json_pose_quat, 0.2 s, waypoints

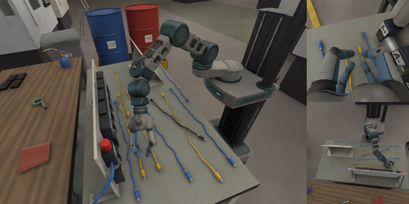R 668 309 79, 15 63 -76, 56 -69 -46, 33, tips 0 -26 157, 26 0 157, 0 26 157, -26 0 157. Base. Camera 693 653 632, -18 -74 -65, -96 28 -6
{"arm": {"position": [0.668, 0.309, 0.079], "rotation": [0.300, -0.904, -0.253, -0.169], "gripper": 0.033, "thumb": [0.000, -0.026, 0.157], "index": [0.026, 0.000, 0.157], "middle": [0.000, 0.026, 0.157], "ring": [-0.026, 0.000, 0.157]}, "base": [0.000, 0.000, 0.000]}

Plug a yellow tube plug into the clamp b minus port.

{"arm": {"position": [0.681, 0.330, 0.069], "rotation": [0.308, -0.884, -0.320, -0.145]}}
